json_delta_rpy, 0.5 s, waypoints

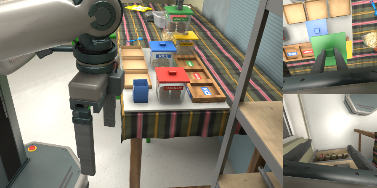R 548 -441 245, 0 0 -100, 0 100 0, 128. L 648 490 300, -1 0 -100, -27 96 0, 29. Base. Camera 682 -825 607, -12 84 -52, 98 17 4

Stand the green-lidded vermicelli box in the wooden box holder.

{"right": {"position": {"x": -0.1, "y": -0.6, "z": -0.2}, "rotation": {"roll": 0.1, "pitch": 0.0, "yaw": 0.0}}, "left": {"position": {"x": 80.7, "y": -42.5, "z": -84.5}, "rotation": {"roll": 0.3, "pitch": -0.4, "yaw": 0.0}, "grip": 0.18}}
